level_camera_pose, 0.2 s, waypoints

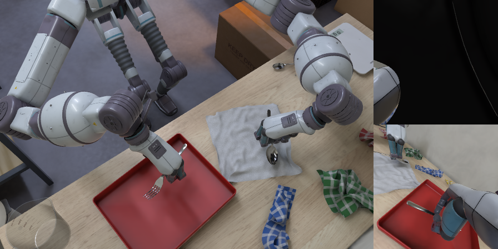R -56 870 350, 0 100 0, 74 0 -67, 0, tips 24 46 133, 28 66 135, 9 55 83. L 260 893 455, 0 100 0, 100 0 9, 0, tips 24 -48 133, 28 -66 135, 9 -55 84. Base. Camera 1790, 0 87 50, 100 0 0
R486718337500600500574500433000t500500500i500500500m500500500 L565723364500600500600500509000t500500500i500500500m500500500 B500500500

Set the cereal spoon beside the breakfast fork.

Rt502504498i501497498 L562724364500600501600500496000t500497499i500502499
